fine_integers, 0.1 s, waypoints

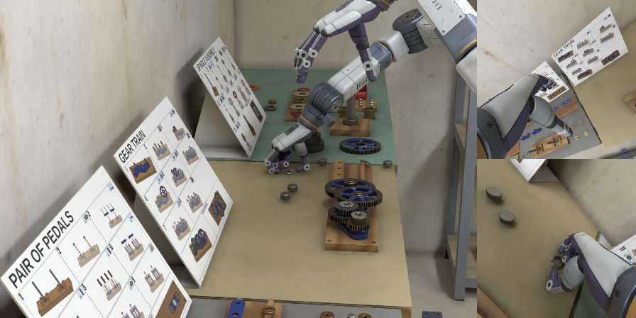R 576 -297 -4, 1 0 -100, 95 30 1, 26, tips 16 18 106, 16 75 108, 6 44 74, -10 40 66, -21 40 60. L 440 337 418, 0 0 -100, -100 0 0, 96, tips 15 12 123, 21 -106 124, 4 -106 125, -13 -107 122, -28 -104 102. Base. Camera 415 1651 727, 14 -93 -33, -99 -14 -2
57589,-29689,-376,18571,25300,67,2638,1590,1814,10634,1619,7548,10753,614,4355,7412,-972,3992,6579,-2116,3951,5962,44016,33719,41756,22214,-22208,0,9600,1508,1201,12308,2107,-10566,12423,401,-10619,12530,-1251,-10691,12154,-2811,-10437,10222,0,0,0

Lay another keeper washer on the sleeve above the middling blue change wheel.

57573,-29691,-679,18573,25299,59,2753,1610,1760,10659,1587,7599,10703,616,4356,7423,-975,3986,6570,-2184,3931,5885,44061,33673,41737,22215,-22203,0,9600,1508,1201,12308,2107,-10566,12423,401,-10619,12530,-1251,-10691,12154,-2811,-10437,10222,0,55,6
